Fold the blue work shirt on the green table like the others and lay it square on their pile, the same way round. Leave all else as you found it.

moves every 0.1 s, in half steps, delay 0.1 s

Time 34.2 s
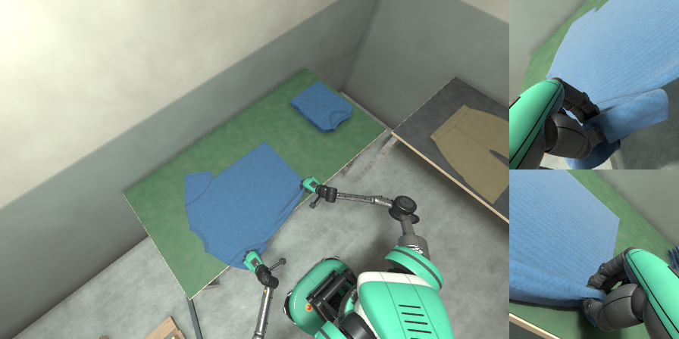C566 R556833368489599513437483576001t516541623i522557625m504556625r488552622l472553609e661787326 L483832278489598513563517425000t517456622i522440625m504441625r488446622l472445609e489775169

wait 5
R500498502 L498492502
R500496502498500500500 L495486507498500498500
R498494502496500497500 L489478512494500497500
R497492504495500495500 L487472516493500497500
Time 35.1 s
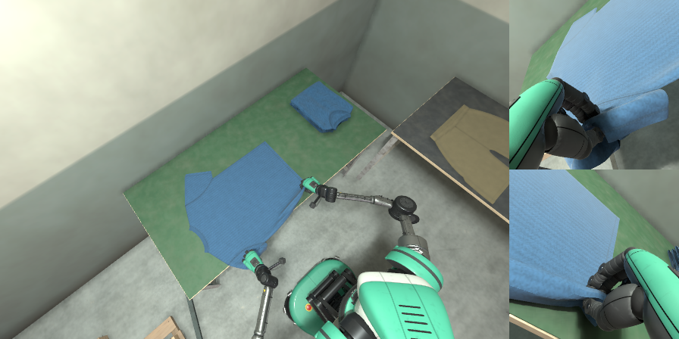C566 R556833368490599512437484576001t516541623i522557625m504556625r488552622l472553609e660787326 L482830279490599512564516424000t517456622i522440625m504442625r488446622l472445609e488775170

R495490507493500495500 L482468521493500495500e491486525
R492490509491500492500 L477466526491500492500
R492492509491500492500 L474466530489500492500
R492494509489500492500 L473470532489500492500
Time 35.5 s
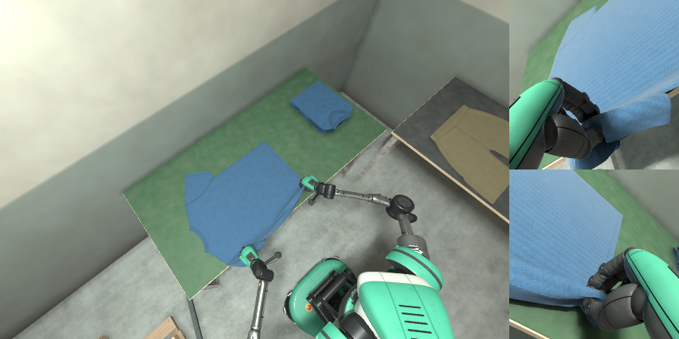C566 R555831370495600506436492577001t516541623i522557625m504556625r488552622l472553609e656786328 L478823284495600506564508424000t517456622i522440625m504442625r488446622l472445609e486773177

R492494511489500492500 L473474532489500492500
R492492511489500492500 L471476533489500492500
R489492512488500489500 L471478535490500490500
R488494512488500489500 L468480537490500490500
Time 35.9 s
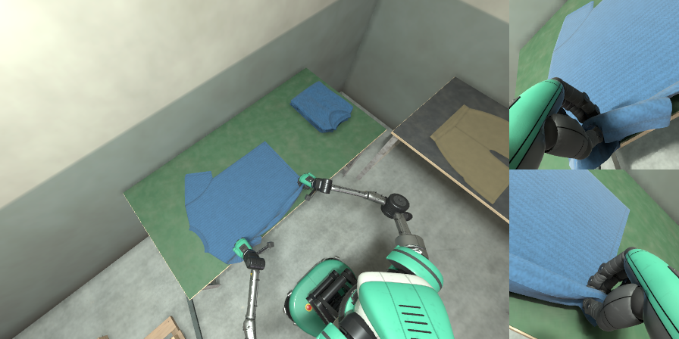C566 R553830372501600498436502577001t516541623i522557625m504556625r488552622l472553609e649785329 L472818290502600498564497423000t517456622i522440625m504442625r488446622l472445609e485772188

R487496514488500489500 L468484539487500491500
R489496514488500489500 L468486539487500491500
R489496514489500492500t502521491 L471490535489500492500
R492496511491500492500 L476492530491498492500
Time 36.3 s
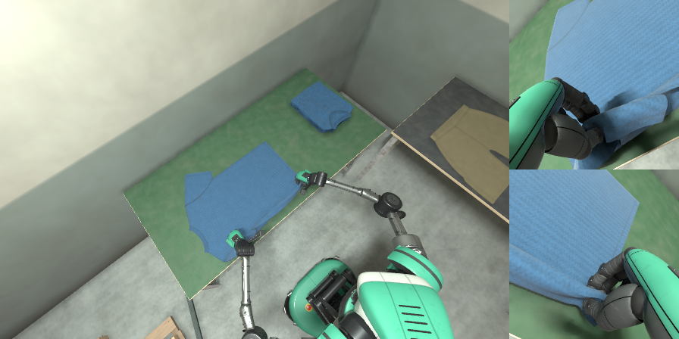C566 R551829375509599489437515576001t516541623i522557625m504556625r488552622l472553609e640783330 L465814298509599489563485424000t517456622i522440625m504442625r488446622l472445609e486771202

R493498507493500495500i498487495 L481494523495498495500
R495498505497500495500m500494497r500499500 L487496516496500497500
R498498502498500498500i499486495 L493498507
hold
